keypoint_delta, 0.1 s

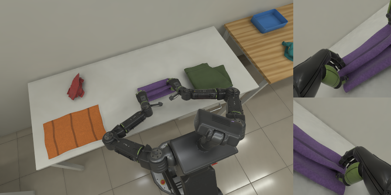R 150 1230 683, -22 92 33, -39 -39 83, 26, tips 15 26 124, 21 67 125, 4 68 125, -13 64 121, -28 68 109. L -48 1233 593, -8 92 39, 28 40 -88, 26, tips 15 -26 124, 21 -67 125, 4 -67 125, -12 -65 121, -28 -67 109. Base. Camera 2066, -2 90 43, 100 2 0

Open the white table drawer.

R497495507510505478505509488t499498500i500501500m501500500r500504500l500502500 L497495506510505480506509490t500501500i500499500m500499500r499496500l501498500 B500500500
